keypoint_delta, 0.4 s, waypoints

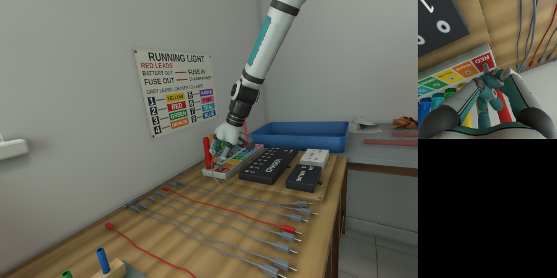R 8 254 667, -40 90 16, -84 -43 32, 18, tips 0 29 99, 10 4 144, 6 -9 116, -6 -10 116, -8 1 144. Base. Camera 319, -3 24 97, 99 13 0

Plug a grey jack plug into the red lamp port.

R502497499505502497497499500t500499501i484494492m489498490r511499490l509498496 B500500500
